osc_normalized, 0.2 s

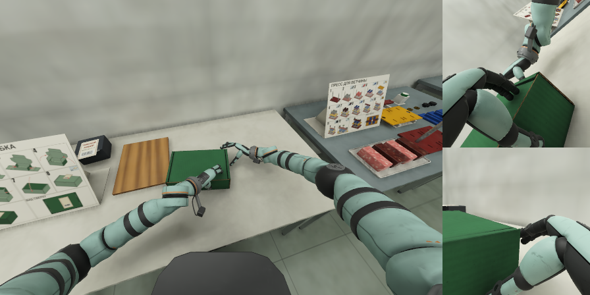R 576 -29 845, -17 80 -58, 79 46 40, 81, tips 12 -8 104, 18 86 105, 3 87 105. L 428 23 875, 36 -28 -89, -70 55 -45, 64, tips 13 -1 105, 18 -77 105, 4 -78 105. Base. Head 0 43. Camera 120 0 1410, 67 0 -74, 0 -100 0

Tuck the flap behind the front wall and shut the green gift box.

[0.035, -0.087, 0.113, 0.000, 0.000, 0.000, -1.00, 0.000, 0.013, 0.003, 0.000, 0.000, 0.000, 0.000, 0.000, 0.000, -0.021, -0.001, 0.109, 0.000, 0.000, 0.000, -0.53, 0.000, 0.000, 0.000, 0.000, 0.007, 0.000, 0.000, 0.000, 0.000, 0.000, 0.000, 0.000, 0.000, 0.000]
